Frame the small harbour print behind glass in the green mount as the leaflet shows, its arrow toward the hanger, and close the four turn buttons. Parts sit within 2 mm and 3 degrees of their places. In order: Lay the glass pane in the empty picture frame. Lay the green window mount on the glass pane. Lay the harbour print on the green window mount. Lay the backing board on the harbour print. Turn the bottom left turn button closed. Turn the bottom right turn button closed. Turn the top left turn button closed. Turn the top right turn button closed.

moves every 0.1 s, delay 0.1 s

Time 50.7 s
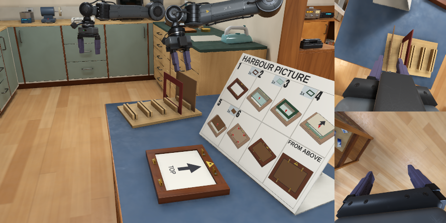C523 R396584643499599489410504542094e481534681 L514580539517591463409501459040e593515547

L501511497
L501505498
hold
hold
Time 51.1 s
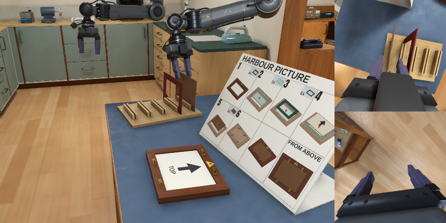C523 R396584643499599489410503542094e481534681 L515586538517591463409501459040e593515548

L500500500500500501460
hold
hold
hold
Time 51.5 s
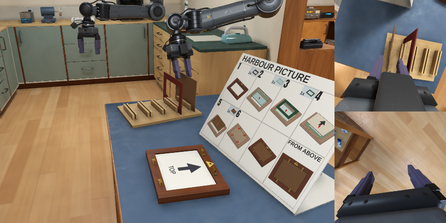C523 R396584643499599489410504542094e481534681 L515586538516592463409500459040e593515549

hold
hold
hold
hold
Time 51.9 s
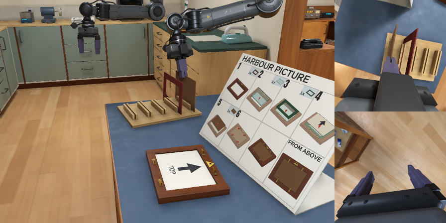C523 R396584643499599489410504542094e481534680 L515586538516592463409500459002e593515548

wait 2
L500490500
L501479498
L504468491
L508460483e513495506
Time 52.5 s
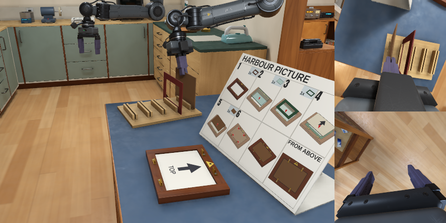C523 R396584643499599489410503542094e481534681 L515583538516592463409500459002e594514548

L511459475e514496511
L514463469
L514465466
L513467464
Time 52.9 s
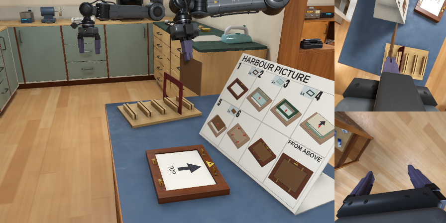C523 R396584643499599489410504542094e481534680 L520564527516592464409500459002e600513553

L511472460
L508479456499500500500
L503488452498500502500
L498497450496500505500
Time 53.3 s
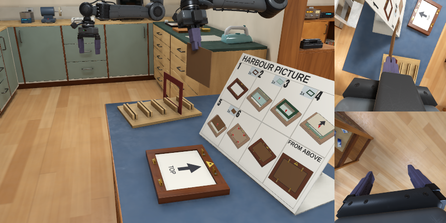C523 R396584643499599489410504542094e481534680 L525552510516592464409499459002e599517559

L494506449496500507500
L491511450496499507500
L489514450496499507500
L489514450495500507500
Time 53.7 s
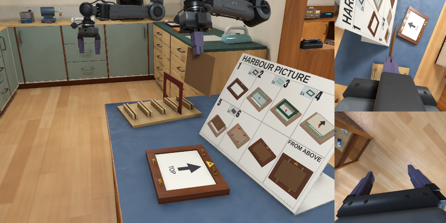C523 R396584643499599489410503542094e481534681 L523553488508591460410489458002e584526565

L489515451495500508500
L489515451496500508500
L489516452496500507500
L489517452496499507500
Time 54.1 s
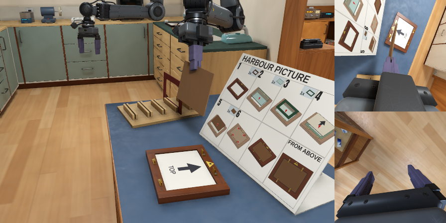C523 R396584643499599489410503542094e481534681 L519560466497589455412477459002e560533567

L489519453496500507500
L488520454496500507500
L489523455496500507500
L489525457496500507500
